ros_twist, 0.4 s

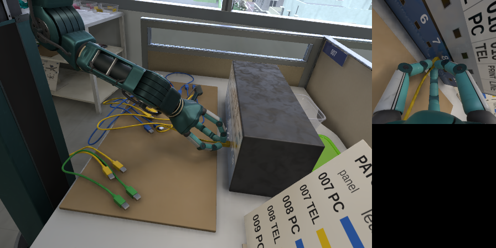R 478 -37 54, 82 -4 -57, 25 -88 41, 7, tips 0 -13 152, 9 5 151, -10 6 151. Base. Camera 394 -535 442, -2 82 -57, 100 7 7

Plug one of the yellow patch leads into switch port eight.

twist: {linear: {x: -0.006, y: 0.001, z: -0.002}, angular: {x: 0.00, y: 0.00, z: 0.00}}
gripper: {position: 0.012}
thumb: {thumb_x: 0.000, thumb_y: -0.019, thumb_z: 0.005}
index: {index_x: 0.017, index_y: 0.010, index_z: 0.005}
middle: {middle_x: -0.018, middle_y: 0.010, middle_z: 0.009}
cmd_vel: {linear: {x: 0.000, y: 0.000}, angular: {z: 0.000}}
